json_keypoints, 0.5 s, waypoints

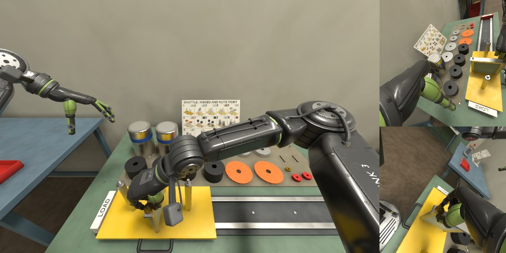R 279 120 227, -1 3 -100, -1 100 3, 12, tips 15 27 124, 16 65 125, 6 45 69, -10 42 62, -21 41 56. L 475 336 373, -19 -15 -97, -64 77 0, 96, tips 15 12 123, 21 -106 124, 4 -106 125, -13 -107 122, -28 -104 102. Base. Head 0 34. Camera 112 3 617, 82 0 -57, 0 -100 0
{"right": {"points": [280.6, 116.4, 347.2, 279.5, 103.6, 226.8, 279.2, 136.0, 227.8], "thumb": [15.2, 27.3, 124.0], "index": [15.5, 64.6, 125.5], "middle": [6.3, 44.7, 69.0], "ring": [-9.8, 42.0, 61.8], "little": [-21.3, 40.6, 56.1]}, "left": {"points": [497.3, 354.5, 489.8, 437.7, 380.9, 373.6, 512.0, 291.8, 373.1], "thumb": [15.0, 12.0, 123.1], "index": [21.1, -105.7, 124.2], "middle": [4.0, -106.2, 125.3], "ring": [-12.6, -106.9, 121.5], "little": [-28.1, -104.4, 102.2]}, "base": [0.0, 0.0, 0.000], "head": [0.001, 0.600]}

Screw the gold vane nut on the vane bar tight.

{"right": {"points": [280.1, 116.3, 347.7, 278.9, 104.5, 227.3, 278.7, 134.9, 228.2], "thumb": [-2.5, 30.6, 124.0], "index": [32.1, 61.7, 125.5], "middle": [6.3, 44.6, 68.3], "ring": [-9.9, 42.0, 62.0], "little": [-21.7, 40.6, 56.2]}, "left": {"points": [496.9, 354.5, 489.9, 437.4, 381.0, 373.6, 511.7, 291.9, 373.2]}, "head": [0.003, 0.600]}
